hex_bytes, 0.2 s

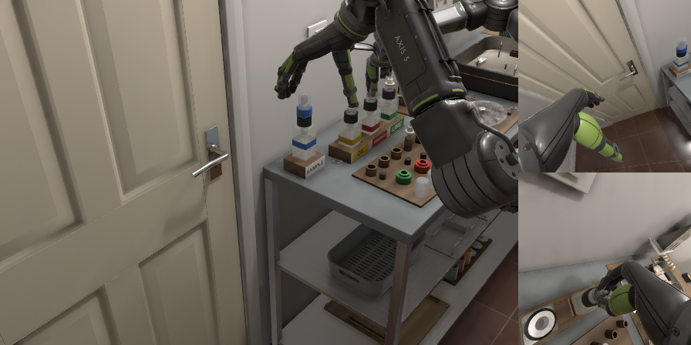R 303 660 1443, 0 100 4, 5 -4 100, 8, tips 15 34 124, 23 58 125, 6 57 125, -10 43 56, -22 42 51. L 88 389 838, 0 100 0, 86 0 -52, 96, tips 15 12 123, 21 -106 124, 4 -106 125, -13 -107 122, -28 -104 102. Base. Camera 831, -2 54 84, 100 4 0

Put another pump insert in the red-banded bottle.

7FE7FF806800800800FFF7FC78C82581B8498197F881F813800800800800800800800800800800800800000800800800800800800800800800800800800800800800800800800
